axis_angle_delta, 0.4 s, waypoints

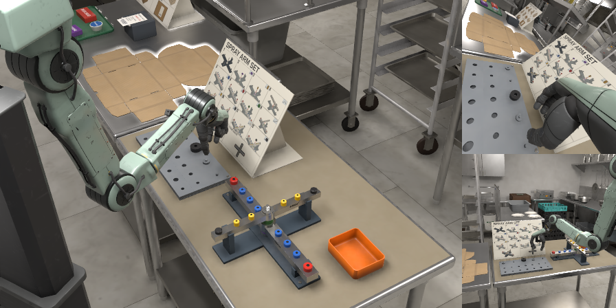R 612 -7 113, -1 3 -100, 97 22 -1, 43, tips 19 23 148, 31 85 150, 8 86 149, -14 48 79. Base. Camera -636 -864 1265, 66 42 -62, 50 -86 -4

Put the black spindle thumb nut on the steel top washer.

position: 3.9 6.5 -2.2; rotation: -0.60 -0.38 0.70 2.8; gripper: 4.0; thumb: 0.0 0.3 0.0; index: 0.0 0.2 0.0; middle: 0.0 0.1 0.0; ring: 0.0 0.0 0.1
base: 0.0 0.0 0.0
